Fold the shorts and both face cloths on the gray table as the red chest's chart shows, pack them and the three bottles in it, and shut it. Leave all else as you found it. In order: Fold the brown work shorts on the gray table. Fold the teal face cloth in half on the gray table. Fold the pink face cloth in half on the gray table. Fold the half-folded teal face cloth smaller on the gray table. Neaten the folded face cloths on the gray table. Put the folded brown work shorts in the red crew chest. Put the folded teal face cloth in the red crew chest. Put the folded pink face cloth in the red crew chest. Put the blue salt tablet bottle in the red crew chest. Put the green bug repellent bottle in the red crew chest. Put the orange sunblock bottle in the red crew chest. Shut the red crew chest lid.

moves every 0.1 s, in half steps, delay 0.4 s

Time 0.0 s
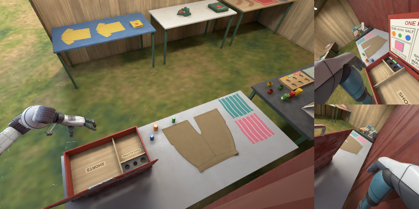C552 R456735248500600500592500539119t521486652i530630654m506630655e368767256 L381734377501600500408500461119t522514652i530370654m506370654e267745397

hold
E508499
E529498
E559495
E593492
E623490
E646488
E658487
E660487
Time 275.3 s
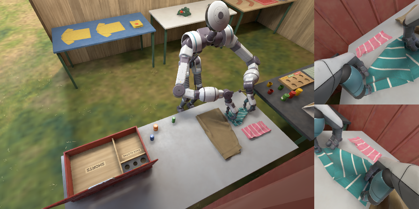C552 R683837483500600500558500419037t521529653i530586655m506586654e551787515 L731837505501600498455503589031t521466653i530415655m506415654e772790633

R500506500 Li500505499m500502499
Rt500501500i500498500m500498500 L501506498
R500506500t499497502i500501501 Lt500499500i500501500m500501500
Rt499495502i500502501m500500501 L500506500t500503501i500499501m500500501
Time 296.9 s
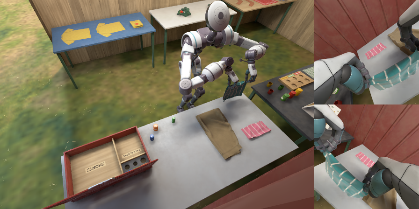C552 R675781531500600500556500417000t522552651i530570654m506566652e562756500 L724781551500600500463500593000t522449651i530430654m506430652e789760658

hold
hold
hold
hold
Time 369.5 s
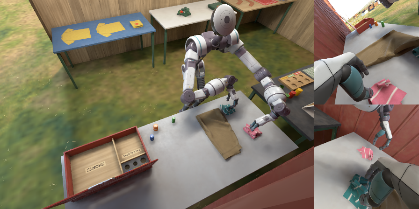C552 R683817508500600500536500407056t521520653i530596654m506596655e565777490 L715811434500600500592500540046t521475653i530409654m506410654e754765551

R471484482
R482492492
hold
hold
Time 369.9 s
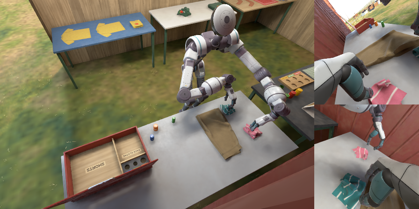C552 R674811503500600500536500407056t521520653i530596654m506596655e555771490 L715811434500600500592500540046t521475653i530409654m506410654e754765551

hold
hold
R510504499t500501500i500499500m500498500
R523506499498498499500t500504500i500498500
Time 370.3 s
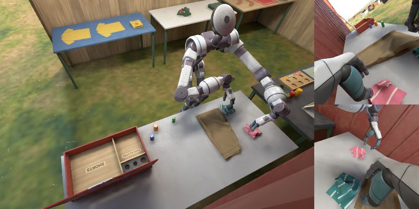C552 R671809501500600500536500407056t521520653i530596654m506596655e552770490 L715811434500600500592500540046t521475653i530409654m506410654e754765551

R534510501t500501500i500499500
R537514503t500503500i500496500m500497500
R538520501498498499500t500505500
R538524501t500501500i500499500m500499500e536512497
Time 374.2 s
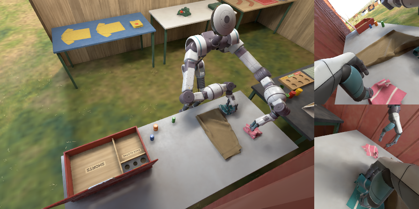C552 R689836504501600496539496408062t521516653i530597654m506598654e567785494 L715811434500600500592500540046t521475653i530409654m506410654e754765551

R497504505t501491499i500505500m500505500
hold
Rt500494500
R500502500t500497500
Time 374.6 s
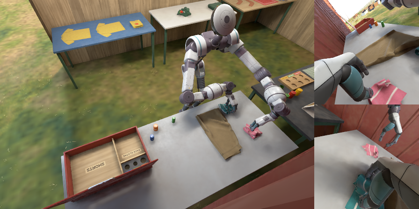C552 R688836506501600496539496408071t521511653i530602654m506602654e567785494 L715811434500600500592500540046t521475653i530409654m506410654e754765551

Rt500499500
R500502500497500498500t500501500
R499498502488500493500t500502501
R497496505478500490500t500503501
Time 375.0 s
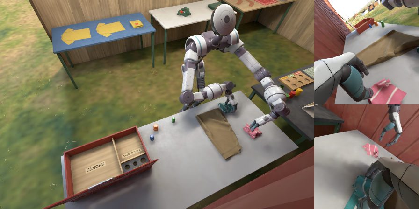C552 R688837506501600496539496408083t522504653i530606654m506607654e567785494 L715811434500600500592500540046t521475653i530409654m506410654e754765551

R496498507470500488500t500505501i500498500m500499500
R496502507468500487500t501510500i499495500m500498500
R495504509470500488500t500504500i500498500m500497500
R495508509474500490500t501506500i500498500m500496500
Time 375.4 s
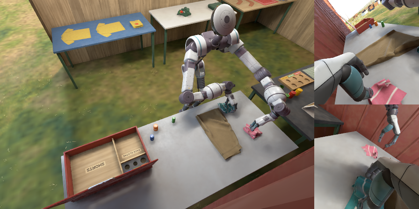C552 R688836506504600492539491408083t521504653i530607654m506607654e567786495 L715811434500600500592500540046t521475653i530409654m506410654e754765551

R496510507479500493500t501506500i500497500m500495500
R496514507485500494500i500495500m500495500
R496514507489500496500t501505500i500495500m500495500
R494514506494500499500t501504501i500495500m500495500
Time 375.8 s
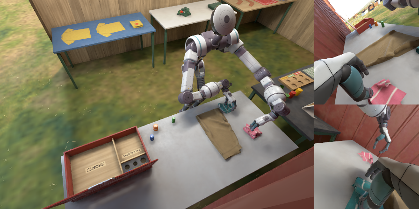C552 R688834508511596474537472412075t520509653i530603654m506605654e566789497 L715811434500600500592500540046t521475653i530409654m506410654e754765551

R496514503502500501500t501504501i500495500m500495500
R498514499510500503500t501503501i500495500m500495500
R500514496517500507500t500502500i500495500m500495500
R501512494520500509500t501502500i500496500m500496500
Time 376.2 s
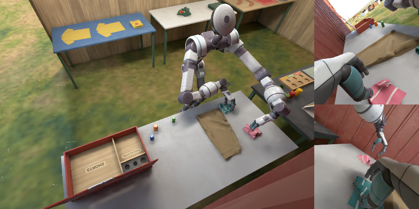C552 R687834510514593467537464414058t521519652i530598654m506598654e566791498 L715811434500600500592500540046t521475653i530409654m506410654e754765551

R502510492524500511500i500499500m500499500
R502508492525500512500t501508499i500494499m500497499
R503506495524500511500t501517497i500488498m500494499
R503504495518500508500t501517497i500488498
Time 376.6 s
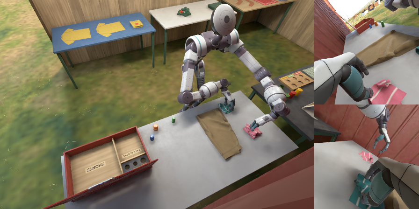C552 R686835511510597478538476411046t521526652i530592654m506592654e565791498 L715811434500600500592500540046t521475653i530409654m506410654e754765551

R502502497513500505500t501510498m500495499
R501502498510500503500t500501501i500498500m500497500
R500504500t499496502i500501501
R500504500t499494502m500499501
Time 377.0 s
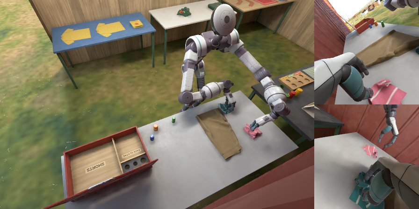C552 R686837510502600494539494408024t522540650i530581653m506586653e566790497 L715811434500600500592500540046t521475653i530409654m506410654e754765551

R500506500m500499501
Rt500496501i500502501
Rt500497501
hold
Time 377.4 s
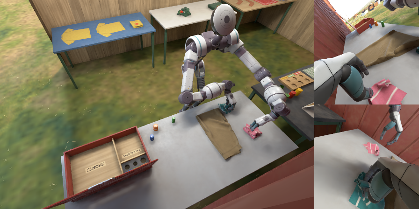C552 R687837510501600499539498408023t522539651i530580653m506584653e566789497 L715811434500600500592500540046t521475653i530409654m506410654e754765551

hold
R498508499500500500500t500498500i500503501
R500508500497500498500
R499506502494500499500
hold
R500508500t500499501
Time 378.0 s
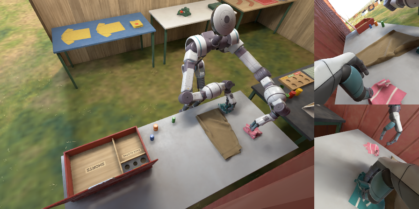C552 R687837510501600498539498408027t521535653i530579653m506583654e566790497 L715811434500600500592500540046t521475653i530409654m506410654e754765551

hold
hold
hold
hold
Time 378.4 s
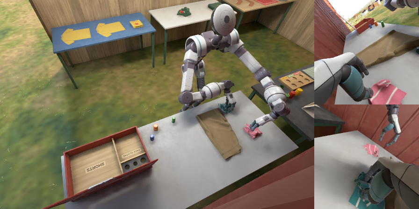C552 R687837510502600495539495408027t521535653i530580654m506583654e566790498 L715811434500600500592500540046t521475653i530409654m506410654e754765551

hold
R498508499t500497500i500503501
R496508503t500494500i500507501m500504500
R497508505500502500500t500495500i500506501m500503500
R497508505502502501500t500491501i500509501m500506500
R497506505t500494501i500506501m500503500
R496506507t500489501i500510501m500506501
R496508507t500491501i500508501m500503501
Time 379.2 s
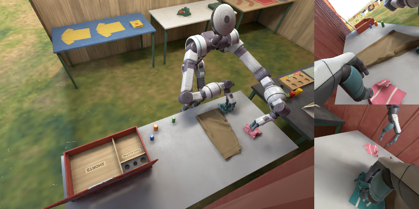C552 R686837511502600495539495408029t521534652i530582654m506585654e566790498 L715811434500600500592500540046t521475653i530409654m506410654e754765551

R496508507t500487501i500511501m500505501
R497508505502500501500t500491501i501508501m500502500
R496508507t500487501i501511501m500506500
R496508507t500488501i501508500m500503500
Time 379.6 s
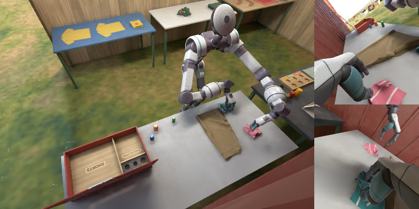C552 R686837512502600496538496408039t522530653i530588654m506590654e566791498 L715811434500600500592500540046t521475653i530409654m506410654e754765551

R498508508t500484500i500511500m500507500
R498508508t499487500i500507500m500503500
R498508508t499484500i500508500m500506500
R496508507502500501500
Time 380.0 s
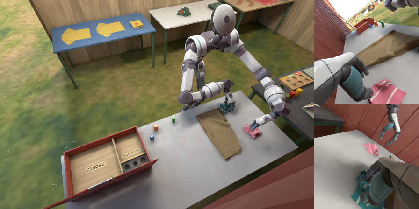C552 R685837513502600496538496408048t522526653i530594655m506594654e565791498 L715811434500600500592500540046t521475653i530409654m506410654e754765551

R496506507t500486500i500507500m499508500
R496506507t501484499i500509499m499511500
Rm499512500
Ri500501500m500509500
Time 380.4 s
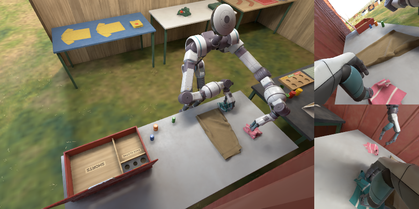C552 R685837514502600497538496408061t521518653i530601655m506597654e566792499 L715811434500600500592500540046t521475653i530409654m506410654e754765551

Rt501506501i500494501m501498500
Rt501522501i499486501m501490500
Rt502535498i499480499m501485499
Rt502538496i499480498m500487499
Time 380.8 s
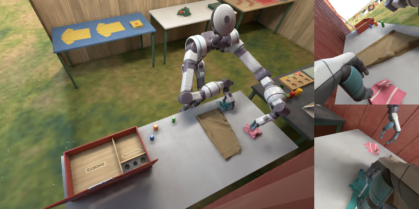C552 R684837515501600498538497408089t521501652i530611654m505609654e565792499 L715811434500600500592500540046t521475653i530409654m506410654e754765551

Ri500485498m500488499
Rt500510499i500491499m500489500
R500502500t499498501m500491500
Rt499494502i500499501m500493501
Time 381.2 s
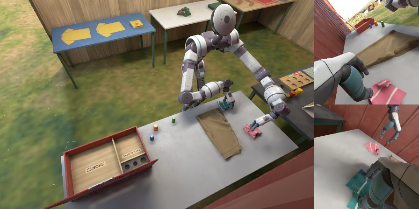C552 R684837516501600498538498408051t522524653i529594654m506599653e565792499 L715811434500600500592500540046t521475653i530409654m506410654e754765551

Rt499494502m500495501
Rt499495502
Rm500497500
Ri501499500
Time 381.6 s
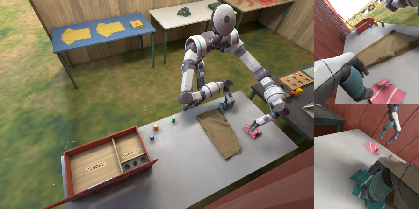C552 R684837515501600497538497408024t523541650i529582653m506587653e565792499 L715811434500600500592500540046t521475653i530409654m506410654e754765551

R500500500t500496501
R500490500502498501500i500500501
R498476499
R497464496500498500500m500499500
R496458495500498500500
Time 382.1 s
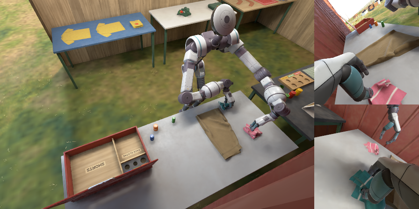C552 R685837515501600497538497408025t522537652i529582654m506582654e565792499 L715811434500600500592500540046t521475653i530409654m506410654e754765551

R493454492e498474483
R490452485502496501500
R486450480
R483454477502498501500m500503501
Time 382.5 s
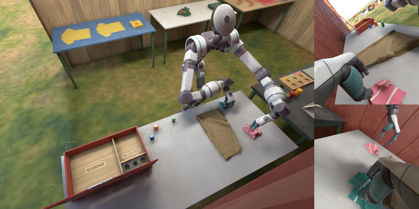C552 R684832515501600498540498408028t522533653i529583655m506581654e565790498 L715811434500600500592500540046t521475653i530409654m506410654e754765551

R480456475502498501500t500496501i500504500m500506501
R479462472t500493500i500508500m500509500
R487478481t500490500i500510500m500511500
Rt500489500i500511500m500511500
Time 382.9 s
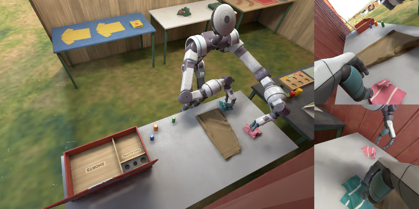C552 R682823512501600499541498409028t522533653i529583655m506580654e563785495 L715811434500600500592500540046t521475653i530409654m506410654e754765551

Rt500488500i500511500m500511500
Rt500488500i500511500m500511500
R500500500t500491500i500509500m500509500
hold
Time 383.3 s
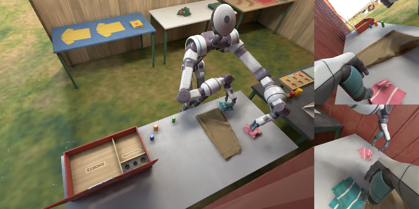C552 R679816508501600499542499409042t522527653i529590655m506589654e559781493 L715811434500600500592500540046t521475653i530409654m506410654e754765551

hold
R500498491497490501500t500506500i500498500m500497500 L506500506498498499500
R500494479497480501500t500508500i500494500m500493500 L510498510495494497500m500499500
R502492471496474500500i500491500m500490500 L516498516493492496500
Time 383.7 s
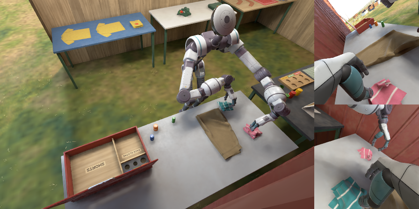C552 R679816508500600499542499409071t522512653i530604655m506604655e559781493 L715811434500600500592500540046t521475653i530409654m506410654e754765551

R502492469496472500500t500504500i500495500m500495500 L514498520493492496500t501501500i500499500m500499500
R503492467496470500500t500503500i500495500m500496500 L516500520493494496500t501503500i500497500m500497500
R502492464496470500500t500504500 L516498520493492496500t500501500i500499500m500498500
R503492463496468500500t500499500i500499500m499500500e464462496 L518496521493492496500t500504500i500496500m500496500
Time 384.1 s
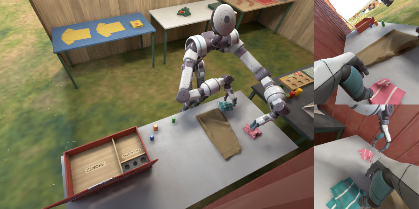C552 R679815506500600498548498412066t522516653i530603655m506602655e557779493 L716811435501600498591500541046t521475653i530409654m506409654e756766553

R503492458493468501500m500501500 L519496524493492496500t500501500i500499500m500499500
R504492456493466501500 L522498526493490496500t500505500i500496500m500496500
R505494455496466500500i500501500m500501500 L521500528492490493500t500501500i500499500m500499500
R506492453496464500500t500499500i500502500m500502500 L521498528491492495500t500504500i500496500m500496500
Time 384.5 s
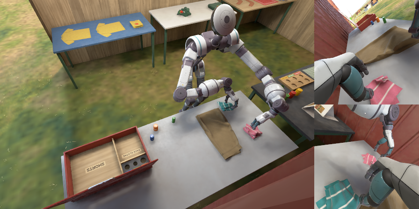C552 R679814498500600494567496426054t522521653i529595655m506595655e548771492 L720811439505600493588499547050t521477653i530407654m506407654e764768562

R507492451496464500500 L520498530491492495500t500501500i500499500m500499500
R508494449493464501500t500498500i500503500m500503500 L522500531493490496500t500504500i500496500m500496500
R508496449493464501500t500499500i500501500m500501500e488464493 L522500531493490496500t500501500i500499500m500499500e532498545
R509496448493462501500t500497500i500503500m500502500 L523498533491490495500t500504500i500496500m500496500
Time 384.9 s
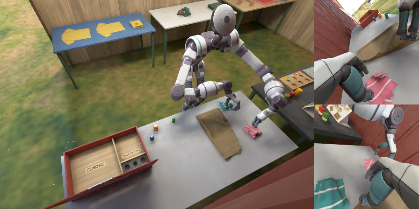C552 R680812489501599490583493444057t522519653i530596655m506596655e542764491 L725810444510599488585498553056t521480653i530404654m506404654e770770570

R510496446496462500500t500499500i500501500 L522500535492492493500t500501500i500499500m500499500
R512498447496462500500t500497500i500503500m500503500 L519504536494492494500t500504500i500496500m500496500
R513498445495462502500t500499500i500501500m500501500 L518504533493492496500t500501500i500499500m500499500
R514500443493462501500t500497500i500503500m500502500 L517504535493492496500t500505500i500496500m500496500
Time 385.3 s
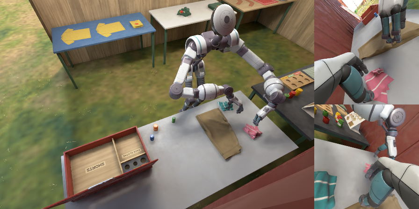C552 R682811478503599485594492468061t521517653i530599655m506599655e540757490 L729810450514598483581499559062t521483653i530401654m506401654e777770580

R515502444493462501500t500499500i500501500 L515508538493492496500t500502500i500499500m500499500
R515504444493464501500t500497500i500502500m500503500e528484486 L513512537493492496500t500505500i500496500m500496500
R516506447495464502500t500499500m500501500 L512514536495494497500t500501500i500499500m500499500
R518508448495464502500t500497500i500503500m500502500 L506520533497496498500t500504500i500495500m500496500
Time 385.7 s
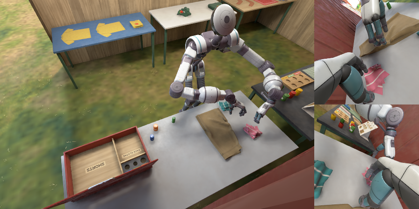C552 R684810469507598483599492492065t521515653i530601655m506601655e541753488 L733810456518596479578499563067t521486653i530398654m505398654e780771587

R520512449495464502500t500499500i500502500 L499526530497496498500t501502500i500498500m500498500
R520516449493466501500t500497500i500503500m500503500 L496532523t501505500i500495500m500495500
R520518452493466501500t500498500i500501500m500502500 L496532516t500502500i500499500m500498500
R521524459493468501500t500497500i500502500m500503500 L492534509t500504500i500496500m500496500
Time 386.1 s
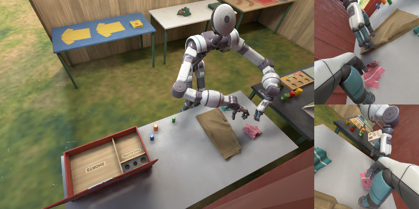C552 R688811456512597481597493521070t521513653i530603655m506603655e549751485 L736812465522594475574500567074t521489654i530395654m505395654e785772599

R522528462495468502500 L493536505t500507500i500494500m500494500
R520532468495470502500t500498500i500502500m500502500e555514492 L492536502t500510500i500490500m500490500
R520532472493472501500 L493534501t500511500i500489500m500489500
R518536480493474501500 L494532499t500511499i500489500m501489500
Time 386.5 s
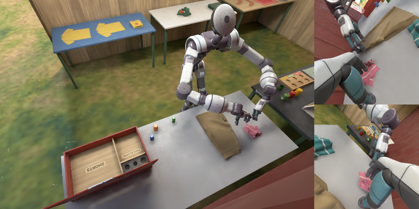C552 R692813447516597480591494542074t521511653i530605655m506605655e556754483 L735818469523594475573500568082t521493654i530391654m505391654e785774603

R517536487495476502500i500501500 L495528497i500494500
R512538491496484503500 L495528497i500497500
R510538494497492501500 L495528497t500501500m500499500
R508536498 L497526498
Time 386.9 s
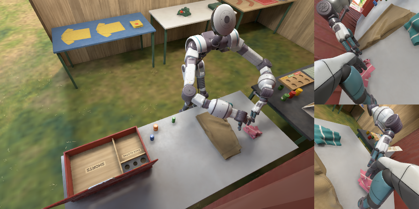C552 R697820440520596480578497563078t521509653i530607655m506608655e570759482 L734826469523594475573500568105t521505654i530379655m505380654e784778603

R505534498 L497524498
R504530500499500502500e512506502 L499520497
R503528502e511504501 L498518499
L498510499
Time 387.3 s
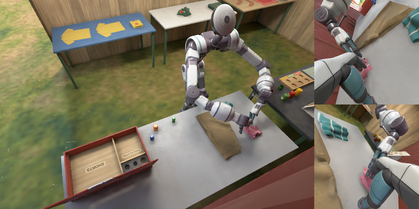C552 R699827438522596480571498570079t521509653i530608655m506608655e575762482 L733831469523594475573500568115t521510653i530374654m506374654e782780603

R500508500
hold
L500500500
hold
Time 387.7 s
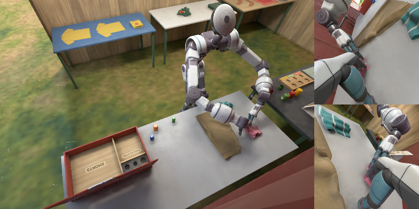C552 R700833438521596480571499570079t521509653i530608655m506608655e578764483 L732835468523594475573500568115t521510653i530374654m506374654e781782603

hold
R500502500 L501502498
R500504500 L501504498
R501504498 L501504498
R501504498 L500504500
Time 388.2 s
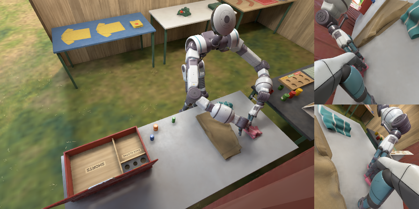C552 R700834438521596480571499570079t521509653i530608655m506608655e578764483 L732836468523594475573500568115t521510653i530374654m506374654e781782603

R501504498 L501504498
hold
R501502498 L503504499i500501500
R501504498
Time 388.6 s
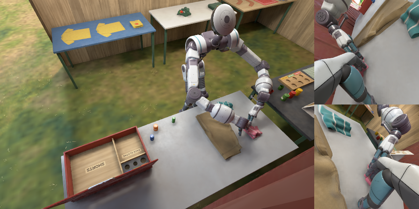C552 R701835438521596480571499570079t521509653i530608655m506608655e578765483 L732836468523594475573501568115t521510653i530374654m506374654e781783603

hold
R502504501 Li500501501
R503504499
L505504503i500502501
